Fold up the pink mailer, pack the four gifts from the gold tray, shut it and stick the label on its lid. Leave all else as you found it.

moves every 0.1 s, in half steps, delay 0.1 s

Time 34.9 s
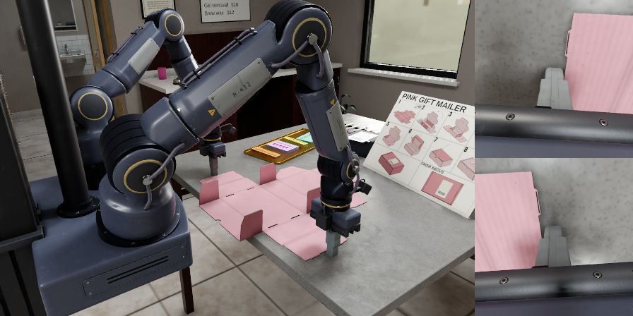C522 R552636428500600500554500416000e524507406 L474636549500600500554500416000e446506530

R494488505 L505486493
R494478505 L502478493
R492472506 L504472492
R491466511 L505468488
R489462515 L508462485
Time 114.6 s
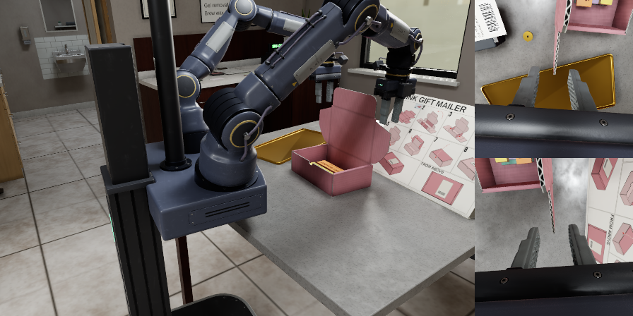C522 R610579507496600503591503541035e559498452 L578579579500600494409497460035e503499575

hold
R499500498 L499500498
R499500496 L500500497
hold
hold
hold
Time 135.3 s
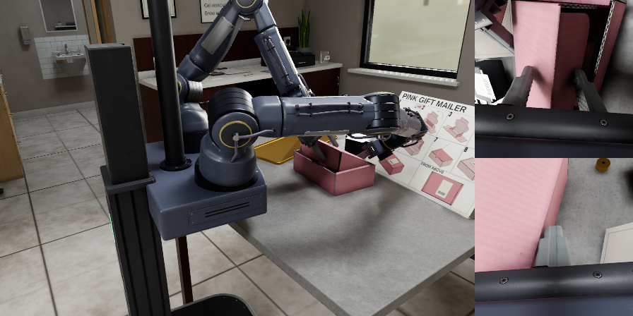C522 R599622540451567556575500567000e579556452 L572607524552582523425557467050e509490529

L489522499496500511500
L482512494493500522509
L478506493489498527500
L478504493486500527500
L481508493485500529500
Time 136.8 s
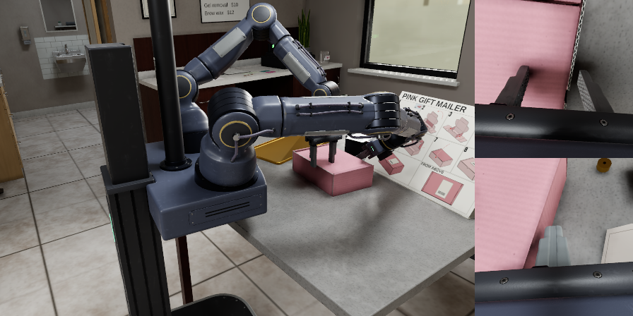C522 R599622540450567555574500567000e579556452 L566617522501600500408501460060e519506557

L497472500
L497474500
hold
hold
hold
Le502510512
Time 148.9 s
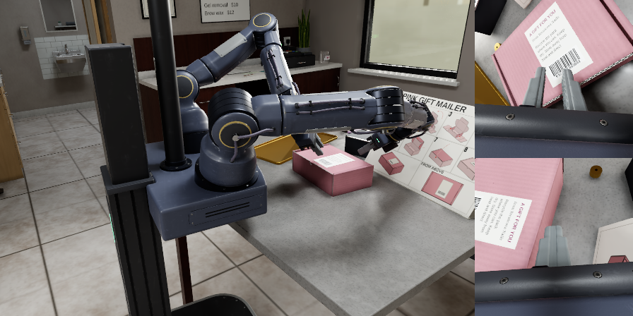C522 R602615538451567556576500565000e579553449 L565606525551578536485550415020e521513565

R479530491 L504506499447442503500
R484512493 L503508497447442503500
L503510497453448503500e483530551
R497498500 L506522500466464503500
L507532502481482503500
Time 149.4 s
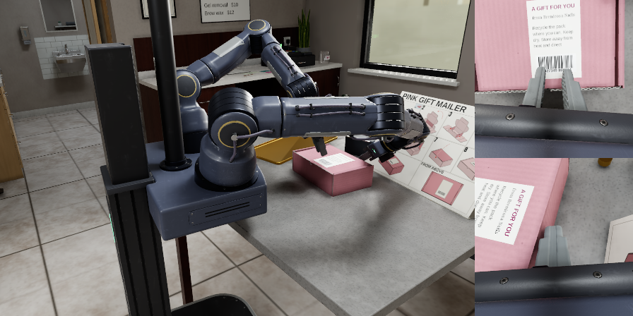C522 R599622536451567556576500565000e579556447 L566608525534592518531508405020e517519577

L504524502494494500500
L500510500
hold
hold
L497498500500500500500
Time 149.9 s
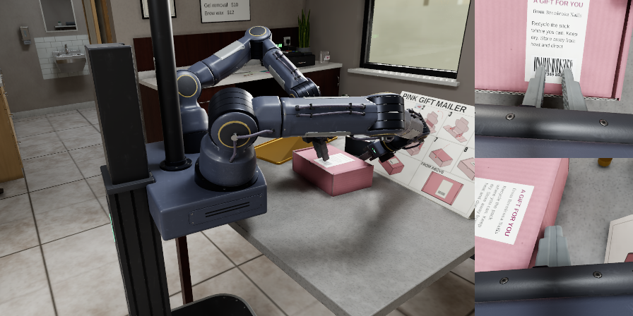C522 R599622536451567556576500565000e579556447 L567613525532594513539500408020e517523580

hold
L498506501
L501522504
L509526508
L522516510
L529506512
L535506517
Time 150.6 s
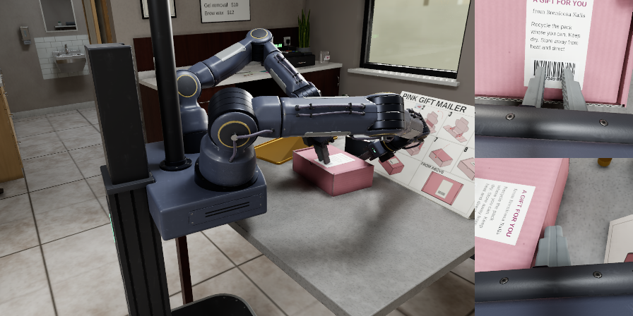C522 R599622536452567556576500565000e579556447 L569616526531594513539500408020e518525580

L538506520e504520505
L538506520
L540506519
L540506519
L538506517
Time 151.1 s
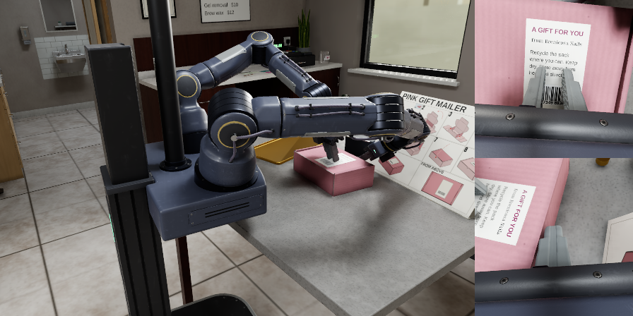C522 R600622537452567557576499565000e579556447 L578616530531594513539500408020e519528580

L537506519
L538506517
L540506519
L540506519
L538506520e509522498
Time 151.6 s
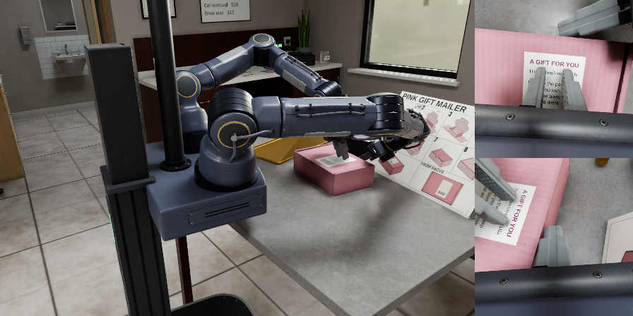C522 R600622536453567557576499564000e579556447 L587615533531594513539500408020e520530579

L533506517
L518506511
hold
hold
hold
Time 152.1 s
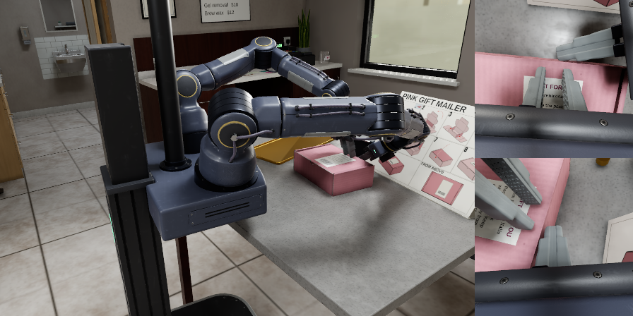C522 R600622536452567557576499565000e579556447 L593615536531594513539500408020e521532578

R517476480500498500540 L492476506502500499530
R538452458500498500540 L482448513
R544438431500500500540 L463438531
R531442413500500500540 L447450552e445464552
R525446406500500500540 L440460569
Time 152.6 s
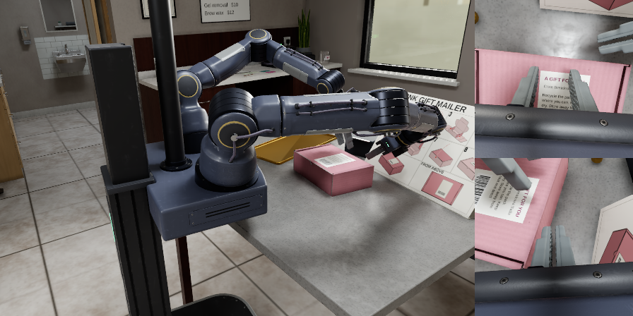C522 R607613527452567556576500565011e580552443 L588607540532594514539501408044e517526581

R525446403500500500531 L440462572
R523446407 L439464567
R523450412 L440466569e423470545
R512468443 L439466570e419472540
R503488476 L443468566e422474532
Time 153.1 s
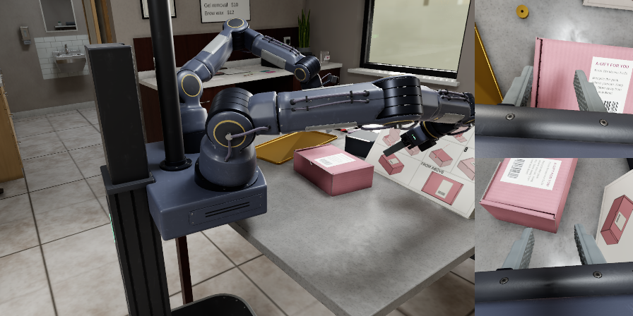C522 R613600503452567557576499565050e578543428 L573597558532594514539500408050e498516595

L462476542
L485492516
R498500501
hold
hold
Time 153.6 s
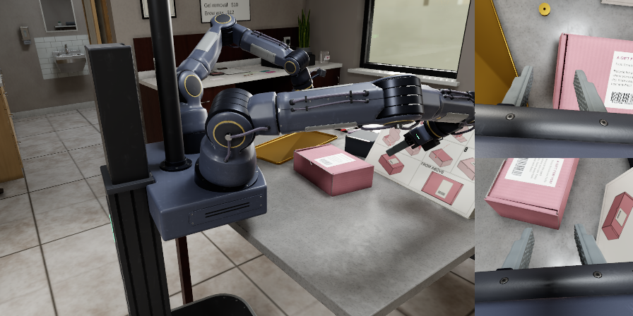C522 R614599502452567556576500565050e577542427 L567594566532594514539500408050e487512599

hold
hold
hold
hold
hold
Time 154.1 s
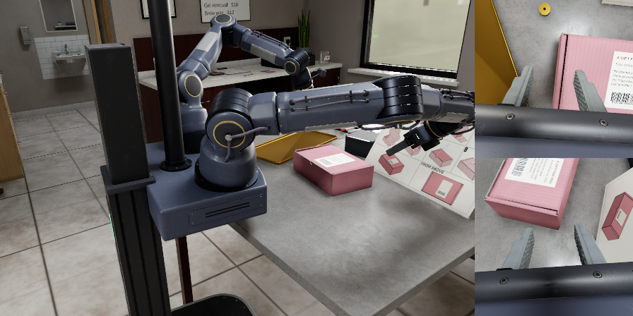C522 R613599502452567556576500565050e577542427 L567594566532594514539500408050e487512599

hold
hold
hold
hold
hold
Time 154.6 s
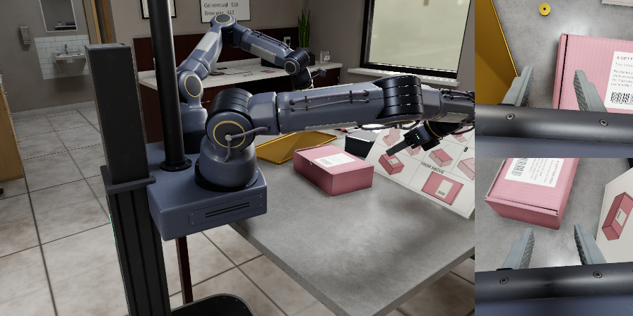C522 R613599502452567556576500565050e577542427 L567594566532594514539500408050e487512599

done
